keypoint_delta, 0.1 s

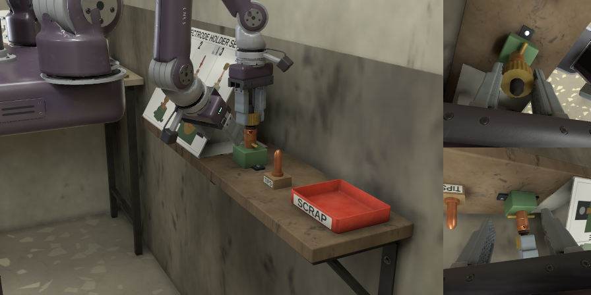R 2 340 1100, 42 71 57, -81 0 58, 65. L 65 327 1191, 0 100 0, -75 0 -66, 41. Base. Camera 438, 0 32 95, 100 0 0

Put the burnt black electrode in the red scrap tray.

R500500500484500512516500488 L500486500525500534474500467 B500500500
